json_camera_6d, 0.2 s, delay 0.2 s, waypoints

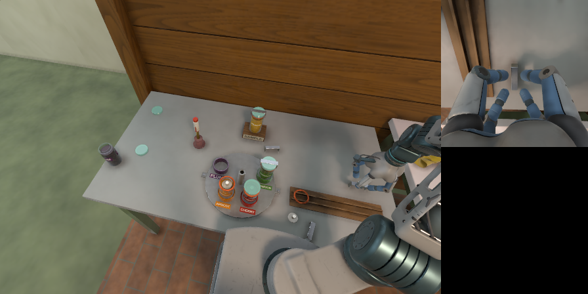R 550 129 761, 0 57 82, 83 -46 32, 40, tips 0 -30 158, 30 0 157, 0 29 158, -30 0 158. Base. Camera 757, 0 -57 -82
{"arm": {"position": [0.550, 0.129, 0.761], "rotation": [-0.561, -0.679, 0.474, 0.828, -0.462, 0.318], "gripper": 0.040, "thumb": [0.000, -0.030, 0.158], "index": [0.030, 0.000, 0.157], "middle": [0.000, 0.029, 0.158], "ring": [-0.030, 0.000, 0.158]}, "base": [0.000, 0.000, 0.000]}

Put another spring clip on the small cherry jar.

{"arm": {"position": [0.551, 0.141, 0.775], "rotation": [-0.562, -0.678, 0.474, 0.827, -0.463, 0.319], "gripper": 0.023, "thumb": [0.000, -0.021, 0.158], "index": [0.022, 0.000, 0.157], "middle": [0.000, 0.020, 0.158], "ring": [-0.020, 0.000, 0.158]}, "base": [0.000, 0.000, -0.001]}
